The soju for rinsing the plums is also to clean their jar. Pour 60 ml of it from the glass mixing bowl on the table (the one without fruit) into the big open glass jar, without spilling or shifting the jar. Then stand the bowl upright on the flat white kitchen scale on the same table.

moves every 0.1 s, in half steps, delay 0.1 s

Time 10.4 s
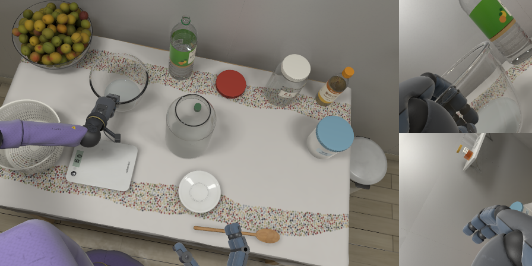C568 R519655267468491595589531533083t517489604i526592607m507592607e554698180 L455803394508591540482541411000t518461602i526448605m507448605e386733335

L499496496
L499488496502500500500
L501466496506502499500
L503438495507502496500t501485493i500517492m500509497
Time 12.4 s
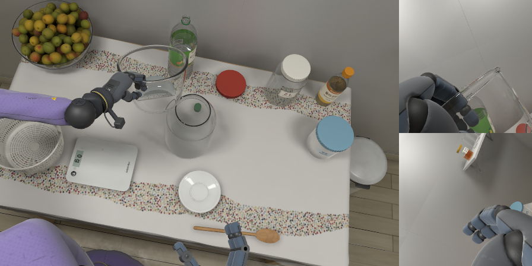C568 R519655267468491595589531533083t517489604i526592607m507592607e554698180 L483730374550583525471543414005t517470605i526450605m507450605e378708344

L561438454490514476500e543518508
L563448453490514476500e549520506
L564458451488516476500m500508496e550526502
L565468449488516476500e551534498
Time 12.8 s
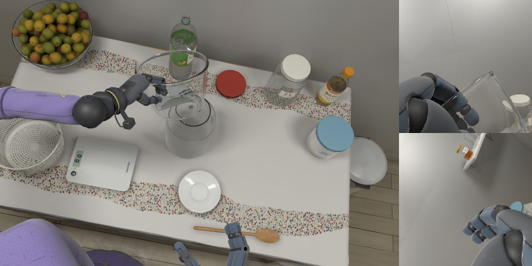C568 R519655267468491595589531533083t517489604i526592607m507592607e554698180 L499717363566575508467538413005t518469605i526448606m507448606e390713346

L564480451486516477500e552536495
L564492451485516475500e551540489
L563502453486514477500e548540486
L557512455486512479500e545540483
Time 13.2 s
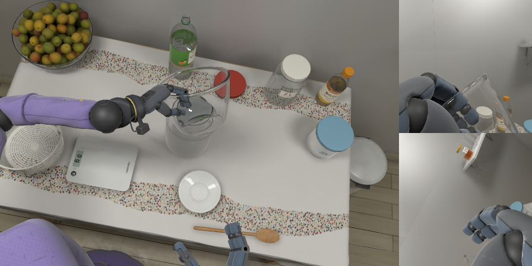C568 R519655267468491595589531533083t517489604i526592607m507592607e554698180 L512715354575565492463532413006t520469605i526448607m507448607e399719345

L549520459487510483500e538540480
L541522465490508484500e532538480
L531518474492508485500e524532482
L524514480495506489500t500474487i500515493e518526483
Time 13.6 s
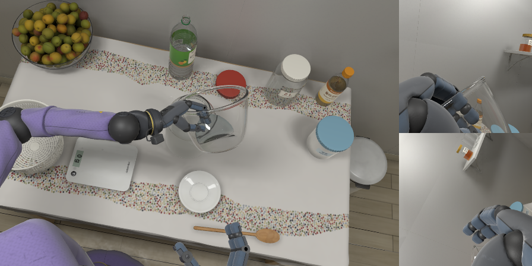C568 R519655267468491595589531533083t517489604i526592607m507592607e554698180 L525721345581553478459526412006t521468605i526447607m507447607e409728340

L515508484498504490500e516518488
L509502487500502492500e510512491
L502498493
L499494496503500495500
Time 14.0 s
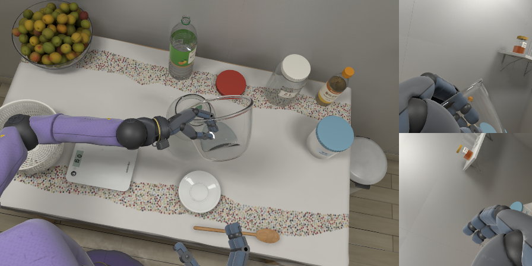C568 R519655267468491595589531533083t517489604i526592607m507592607e554698180 L529724342583549473458524413006t522468605i526446607m507446607e411730339

L497494497503500495500
Lt498474486
Lt497475487
hold
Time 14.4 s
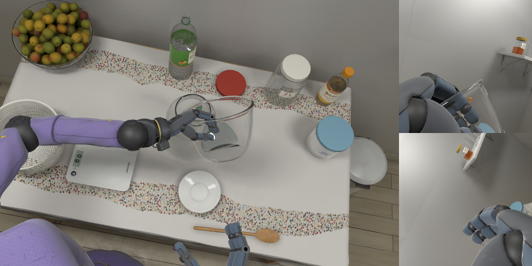C568 R519655267468491595589531533083t517489604i526592607m507592607e554698180 L529724342583548473458525413006t522468604i526446607m507446607e410731338

hold
hold
hold
L495492497
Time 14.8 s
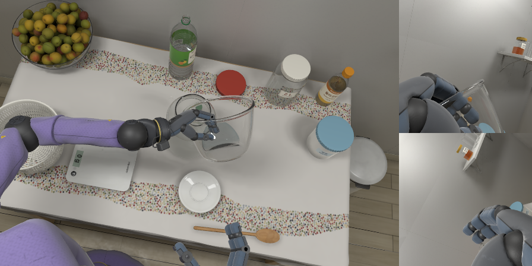C568 R519655267468491595589531533083t517489604i526592607m507592607e554698180 L529724342583548473458524413006t522467604i526446607m507446607e410731338

hold
Lt496476487
hold
hold
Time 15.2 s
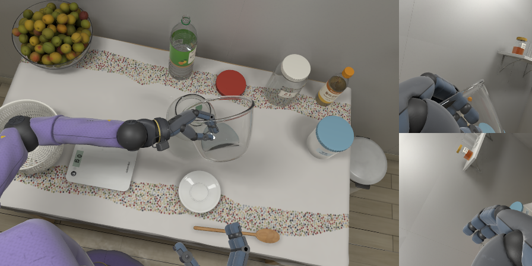C568 R519655267468491595589531533083t517489604i526592607m507592607e554698180 L529724342583548473458524413006t522467604i526446607m507446607e410731338

L498490499
L496488499501498496500
L491488498497496497500
L489486499495494497500
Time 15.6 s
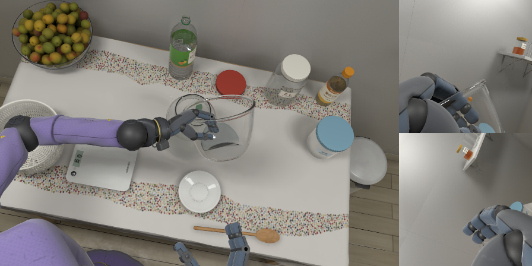C568 R519655267468491595589531533083t517489604i526592607m507592607e554698180 L529724343584548474459524412005t521467604i526446607m507446607e410731338

L488484501493492498500t496476487
L488484503491490498500
L490484502489490497500
L493484504491490496500
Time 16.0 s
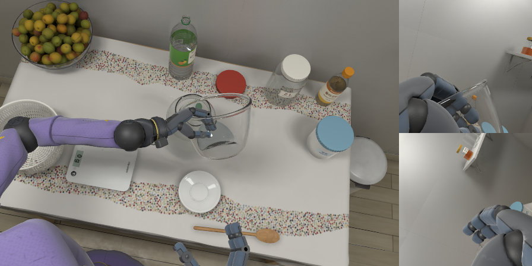C568 R519655267468491595589531533083t517489604i526592607m507592607e554698180 L527722343585547475464517408005t520467604i526446607m507446607e410732338

L493486504491492496500
L491486504491492496500
L491484506491490496500
L495484505491490496500
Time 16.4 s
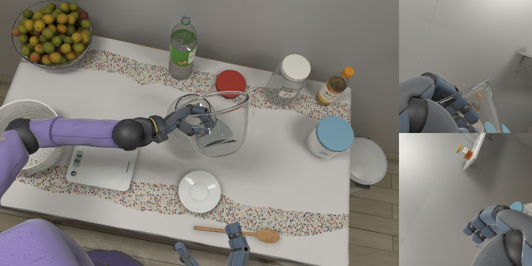C568 R519655267468491595589531533083t517489604i526592607m507592607e554698180 L525720345587543477471507405005t519466604i526446607m507446607e411733337

L495486505491490496500
L495486505491490496500
L498486507491490496500
L498484507491492496500t497477488i500517492m500510496e513496501
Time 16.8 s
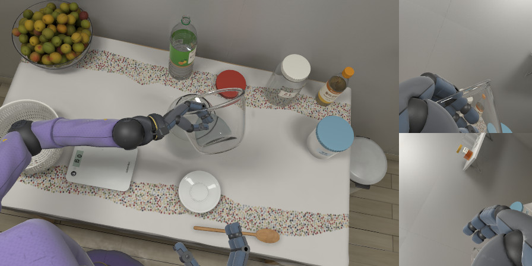C568 R519655267468491595589531533083t517489604i526592607m507592607e554698180 L525719347589541480478498402004t519466603i526446607m507446607e413734336

L498486509490492494500e511496501
L498488509490490494500
L500488508491490496500
L500486508493492496500
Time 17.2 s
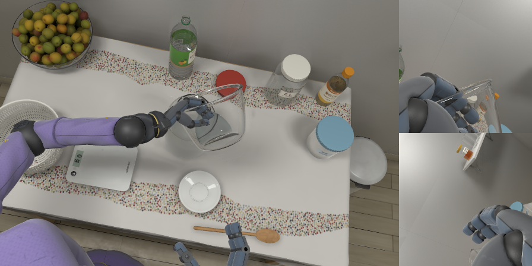C568 R519655267468491595589531533083t517489604i526592607m507592607e554698180 L525718349591538482484490402004t518465603i526446607m507446607e414733336

L500488506495494495500
L499488502495494495500
L499490502497496495500
L498492500499498496500
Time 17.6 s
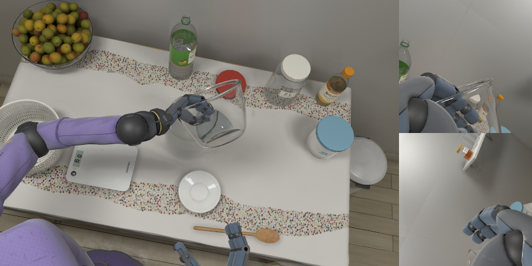C568 R519655267468491595589531533083t517489604i526592607m507592607e554698180 L526717351592535484489483402003t517465603i526446607m507446607e416734336

L498492499
L498492499501498498500
hold
hold
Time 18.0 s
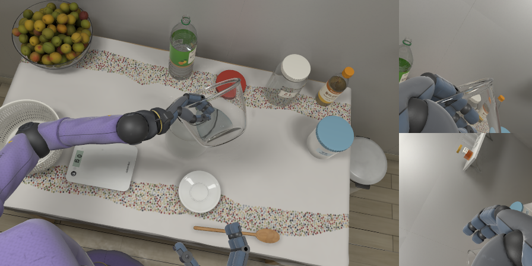C568 R519655267468491595589531533083t517489604i526592607m507592607e554698180 L526717352593535485491481402003t517465603i526446607m507446607e417734335

L497492497t500477488i500518491m500509497
hold
hold
hold
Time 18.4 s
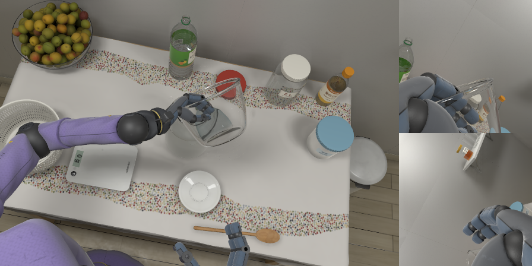C568 R519655267468491595589531533083t517489604i526592607m507592607e554698180 L526717352593535485491481402003t517464603i526446607m507446607e417734335

hold
hold
hold
hold
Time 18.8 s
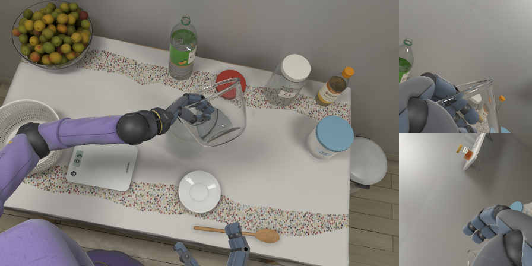C568 R519655267468491595589531533083t517489604i526592607m507592607e554698180 L526717352593535485491481402003t517464603i526446607m507446607e417734335

hold
hold
Lt500477487i500519490m500508497
hold
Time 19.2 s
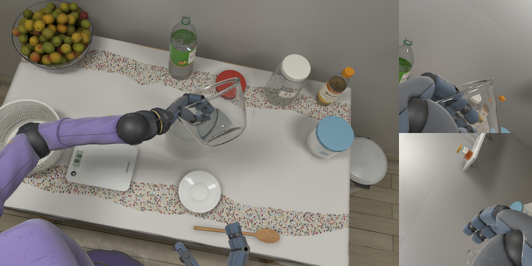C568 R519655267468491595589531533083t517489604i526592607m507592607e554698180 L526717352593535485491481402003t517464603i526446607m507446607e417734335

hold
hold
hold
L497492495501500498500
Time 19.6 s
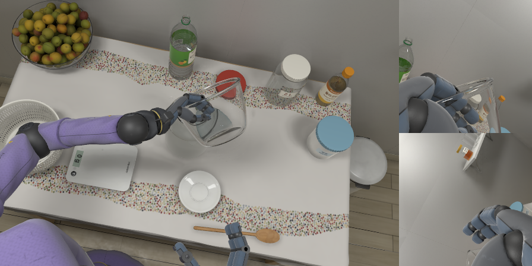C568 R519655267468491595589531533083t517489604i526592607m507592607e554698180 L526717352593535485491481402003t517464603i526446607m507446607e417734335

L498492492497498497500
L501492489493496496500t501477487m500507498
L501492489491496496500
L501490489489496497500
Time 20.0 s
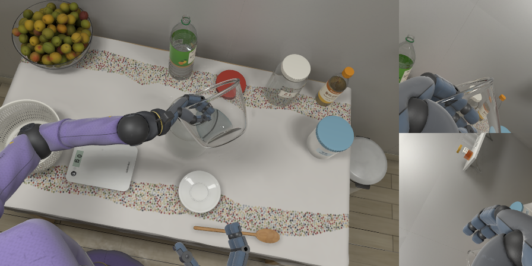C568 R519655267468491595589531533083t517489604i526592607m507592607e554698180 L526717351593534485492478403003t517464603i526446607m507446607e418735335

L500490492488496495500
L500492494490494494500
L501494496489494497500
L501494498489496497500
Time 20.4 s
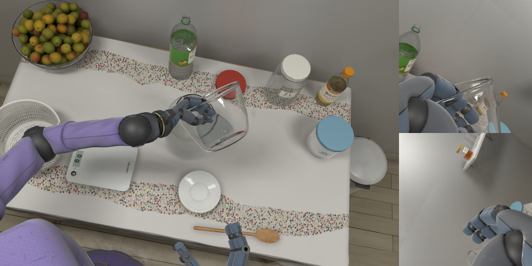C568 R519655267468491595589531533083t517489604i526592607m507592607e554698180 L527716350594530485496467406002t517464603i526446607m507446607e421736333

L500492500488496495500
L499494502488494495500i500520489m500506498
L499494502490494494500
L500492502492496494500
